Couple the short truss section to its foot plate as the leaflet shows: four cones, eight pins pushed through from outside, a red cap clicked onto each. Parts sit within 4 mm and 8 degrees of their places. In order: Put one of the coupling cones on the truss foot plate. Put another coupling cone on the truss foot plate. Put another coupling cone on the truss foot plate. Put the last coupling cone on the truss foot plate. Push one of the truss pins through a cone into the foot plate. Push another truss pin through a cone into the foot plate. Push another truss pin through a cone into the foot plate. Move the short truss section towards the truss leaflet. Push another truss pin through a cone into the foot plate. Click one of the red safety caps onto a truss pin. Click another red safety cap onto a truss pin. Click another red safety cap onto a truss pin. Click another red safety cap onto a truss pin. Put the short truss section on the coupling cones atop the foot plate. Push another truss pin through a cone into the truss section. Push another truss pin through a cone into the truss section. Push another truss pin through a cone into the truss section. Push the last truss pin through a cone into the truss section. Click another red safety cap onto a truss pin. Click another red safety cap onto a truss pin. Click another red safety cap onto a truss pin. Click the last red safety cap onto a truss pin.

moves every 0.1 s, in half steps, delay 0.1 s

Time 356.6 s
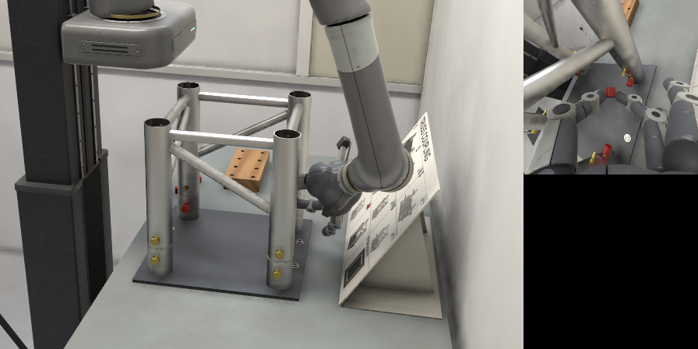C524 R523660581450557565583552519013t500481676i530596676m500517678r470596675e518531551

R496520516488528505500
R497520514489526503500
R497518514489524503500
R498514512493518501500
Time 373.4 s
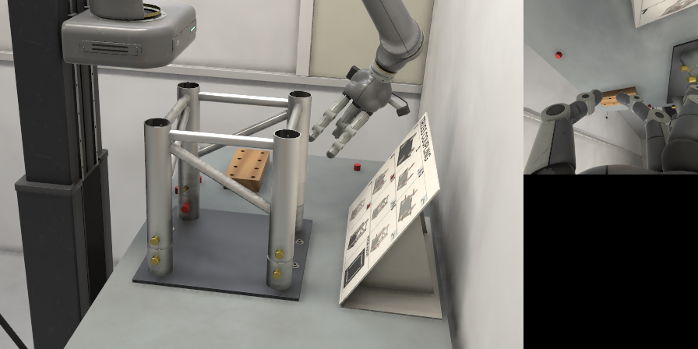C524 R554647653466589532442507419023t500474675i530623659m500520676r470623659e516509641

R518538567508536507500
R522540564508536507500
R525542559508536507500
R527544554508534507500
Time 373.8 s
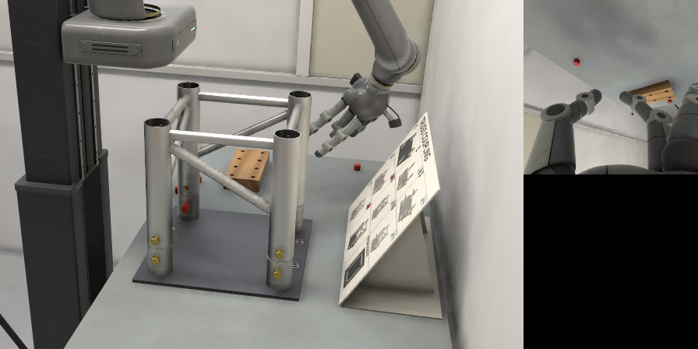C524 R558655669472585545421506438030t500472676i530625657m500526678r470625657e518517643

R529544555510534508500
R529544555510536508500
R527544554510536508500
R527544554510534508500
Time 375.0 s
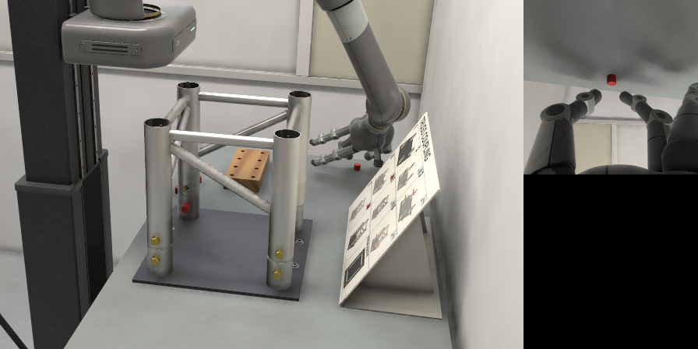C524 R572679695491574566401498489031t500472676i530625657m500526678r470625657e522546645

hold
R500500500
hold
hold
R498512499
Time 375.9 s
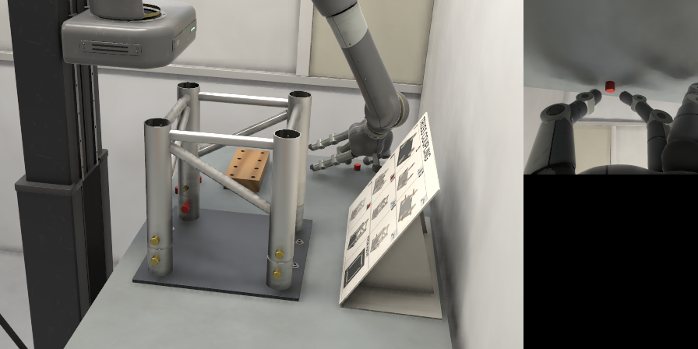C524 R571683695491574566401498489031t500472676i530625657m500526678r470625657e523550644

R500512500t500505500m500495500
R500506500t500505500m500495500
Rt500504500m500495500
Rt500502499i500499501m500497499r500499500
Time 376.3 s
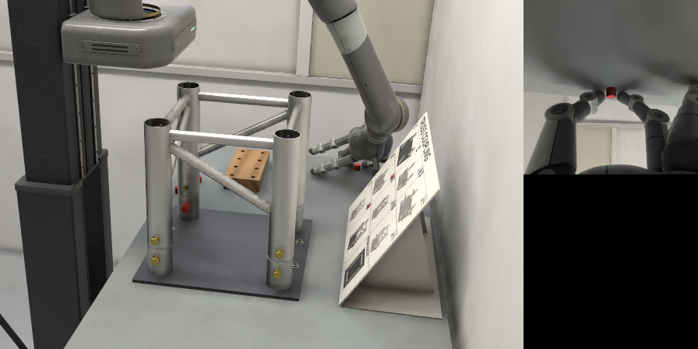C524 R572686695491574567401499489019t500478676i530625657m500520678r470625657e523553643

Rt500506498i500497503m500493497r500497503
Rt500509497i500493506m500489496r500493506
R496504500i500491508r500493506
R496498500m500491497r500490508
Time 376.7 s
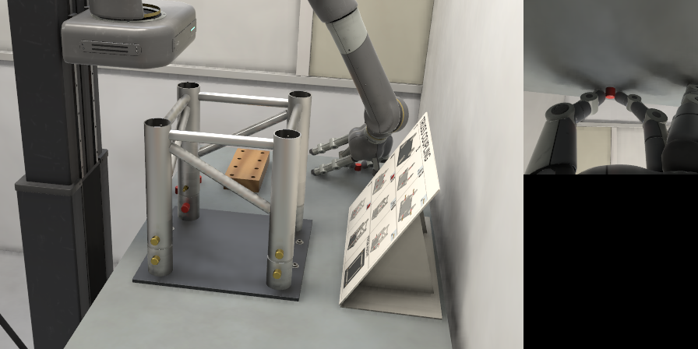C524 R572686695492574567401499489014t500479675i530623659m500516677r470623659e523553643

R498492499i500491507r500492506
R500492500i500490507
Ri500493505r500497502
hold
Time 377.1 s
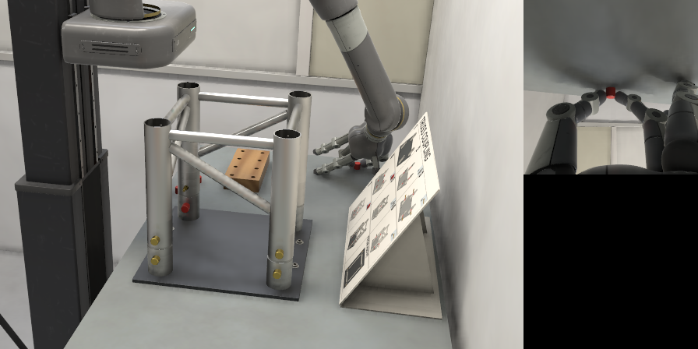C524 R571685695491574566401498489013t500480675i530612668m500517677r470609669e523551644

hold
R502490501e498494508
R500478500
R497464489495496497500t500506498m500492497
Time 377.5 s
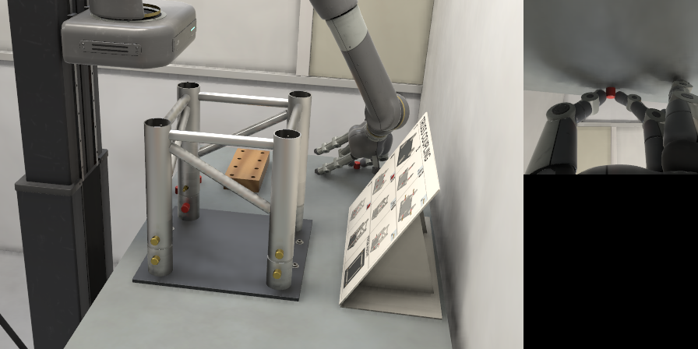C524 R571684695490574566401497489013t500480675i530609670m500517677r470606672e522551644

R493458471488490498500t500503499m500496499r500503498
R490456456479484500500i500505497r500505496
R483462443472480501500t500504499m500495498r500506496
R483464436469478499500m500493498r500505497
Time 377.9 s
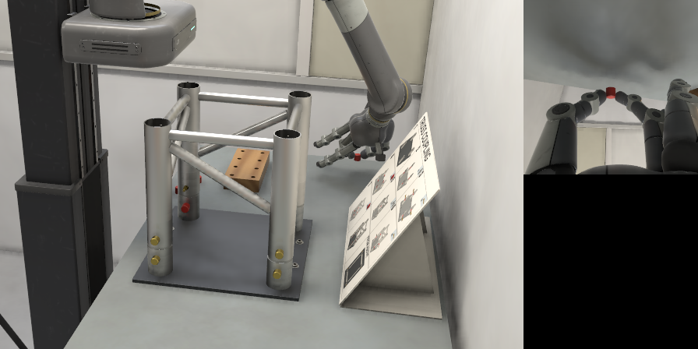C524 R570676691489579561401498484014t500480675i530606672m500517678r470606672e521540648

R481464435469476499500t500505499i500500499m500492497r500503498
R481464435468476501500t500506498i500498501m500491496
R482464433468476501500t500507498i500496503m500490496r500499501
R483466431468476501500i500492504
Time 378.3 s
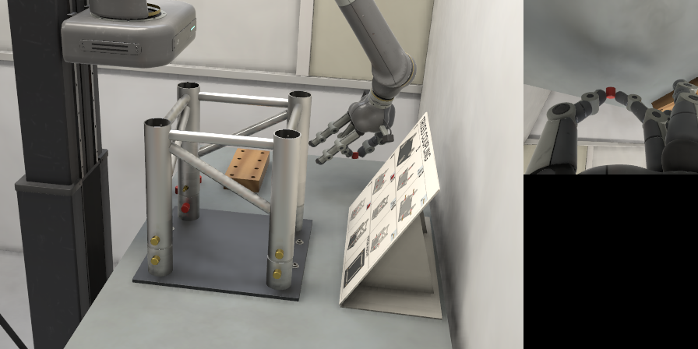C524 R566668674481591536406493467013t500480676i530609669m500517677r470610669e515529654

R484466430468476501500i500495503r500498501
R487468424468476501500i500498501
R490470419468474501500i500496502
R493474414469474503500i500497502
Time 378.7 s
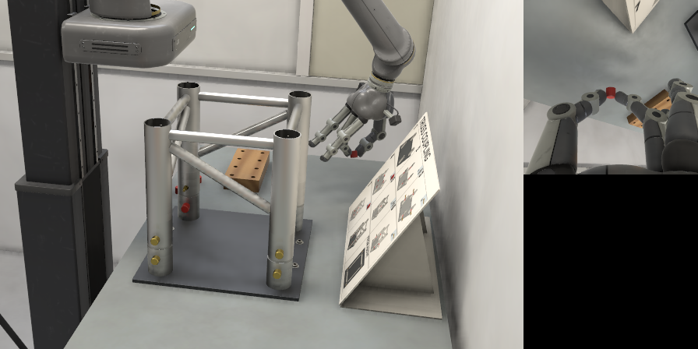C524 R562660658477597511413485453013t500481676i530603673m500517677r470605672e509523660

R497474414469474503500
R499476410469474503500t500507497i500498500
R499478410469474503500i500500499
R499478410469476503500i500499500
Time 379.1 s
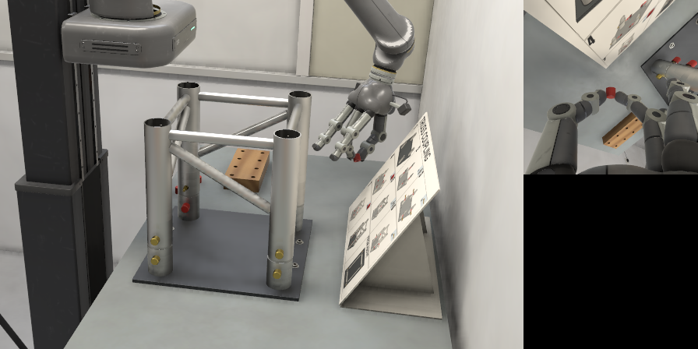C524 R561655639476596484424472442013t500481676i530600675m500517677r470603674e506522664

R499480410469476503500i500496502
R491490404469478506500
R484500400469480506500
R476508398468482505500
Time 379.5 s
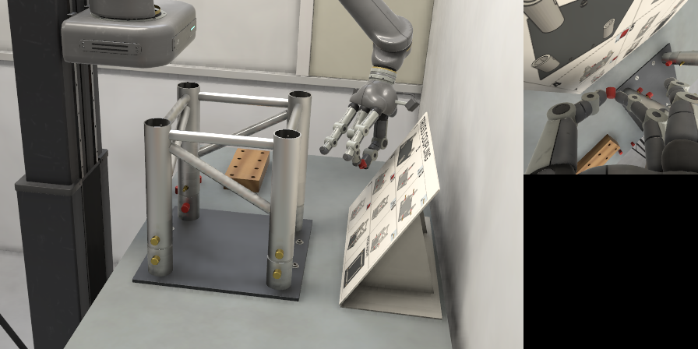C524 R561651618479589460436456437013t500481675i530596676m500517677r470603674e503526668

R471512399468484505500
R467516398469486506500
R470516397469486506500
R468516396469486506500
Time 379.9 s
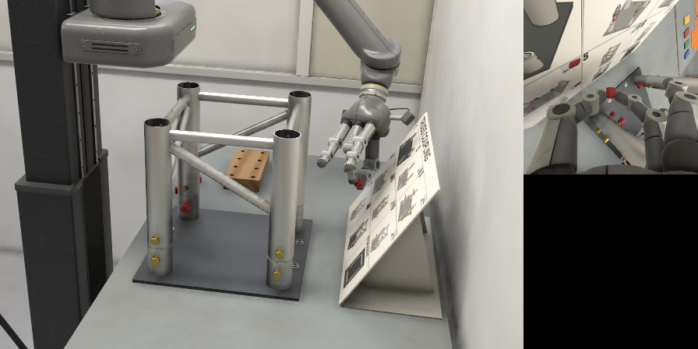C524 R555653595481577439445440442013t500481675i530595676m500517677r470603674e501536672

R466516399469486506500
R467520411472492505500
R470524426476500503500
R470528456482514499500t500506498i500499500m500491497
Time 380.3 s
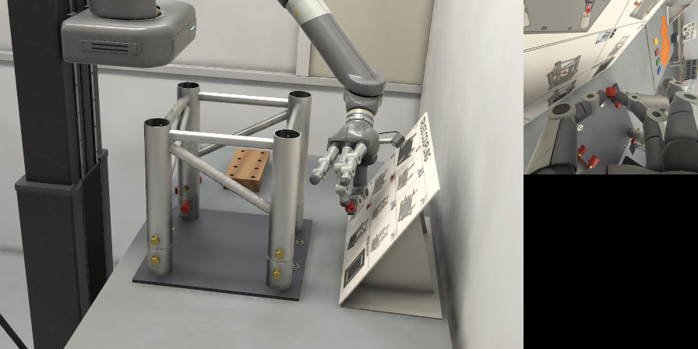C524 R548657573484561422453426452013t500481675i530595676m500517677r470603674e499552674

R467532486487528495500t500505499m500493498
R465532501488532493500t500504499i500501499m500494498r500506496
R466532504489534494500t500505498i500502499m500492497
R466528504491534495500t500506498m500491497e520530472
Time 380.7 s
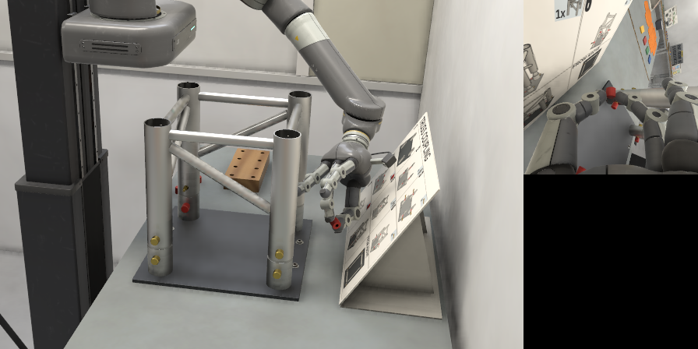C524 R540663568472552419444423470014t500481676i530594676m500517678r470603673e499566671

R465524501490532497500t500507497i500500501m500490496r500504497e530516466
R463518500492530498500i500499500m500489496e526512469
R462512498493528501500e520512472
R457504495494526503500i500499500r500505497
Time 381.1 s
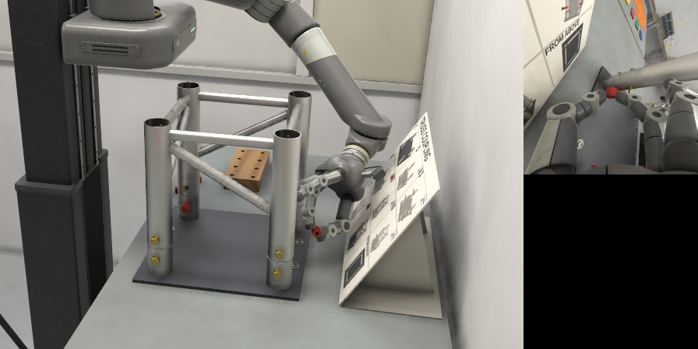C524 R532668569454547425437423490013t500481675i530595676m500517678r470603673e504571665

R456500492495522504500
R456496492494520506500
R458496493493518508500t500504499m500492498
R471496491496512507500i500503499m500494498r500502498
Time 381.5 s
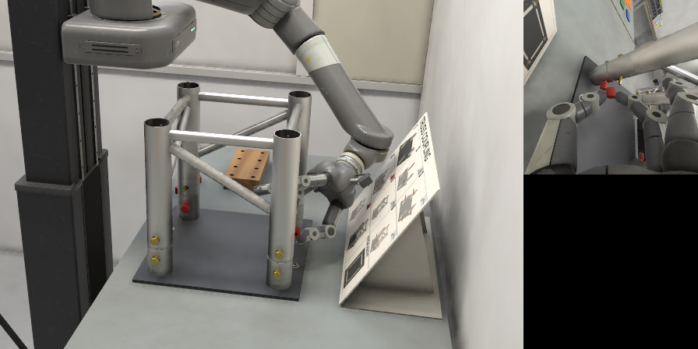C524 R522668567440542432439421505013t500481675i530595676m500517678r470607671e507573661

R482498490497506505500t500502500i500506497m500495499r500504497
Rt500503499i500508496r500505496
Ri500508496r500508495
Ri500506497
